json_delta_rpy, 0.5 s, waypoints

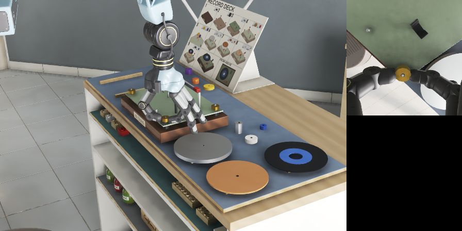R 578 -191 74, 0 0 -100, 87 -49 0, 19, tips 0 -25 157, 30 108 170, 0 18 159, -30 95 176. Base. Camera 290 -1661 795, 19 89 -42, 97 -22 -4

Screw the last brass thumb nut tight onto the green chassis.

{"arm": {"position": {"x": 0.6, "y": 3.0, "z": 1.4}, "rotation": {"roll": 0.0, "pitch": 0.0, "yaw": -1.0}, "thumb": {"thumb_x": 0.0, "thumb_y": 0.2, "thumb_z": 0.3}, "index": {"index_x": 0.0, "index_y": 7.6, "index_z": -5.9}, "middle": {"middle_x": 0.0, "middle_y": 0.2, "middle_z": 0.2}, "ring": {"ring_x": 0.0, "ring_y": 14.9, "ring_z": -9.5}}}
